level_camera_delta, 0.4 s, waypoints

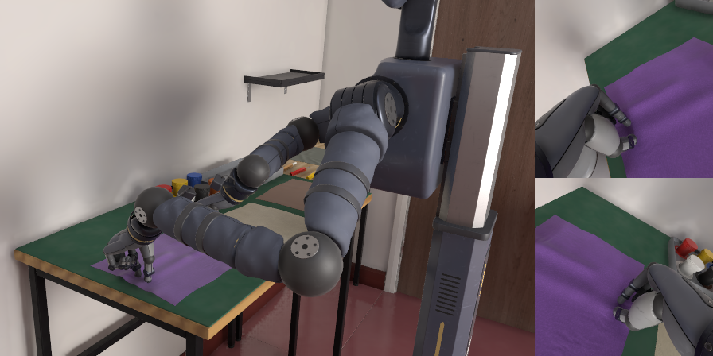R -130 526 1102, -11 98 -17, -83 0 55, 1, tips 15 33 124, 16 55 126, 7 44 74, -10 41 66, -21 39 59. L -237 526 945, 11 98 17, 84 0 -55, 9, tips 15 -24 125, 16 -53 126, 6 -43 74, -10 -41 66, -21 -39 59. Base. Camera 541, 2 31 95, 100 -5 0

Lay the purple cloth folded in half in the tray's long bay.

R499501500500500500499t500501500i501494498m500500500r500500500l500500500 L500502500500500500491t501485497i502514495m500500497r500500497l501500497 B500500500
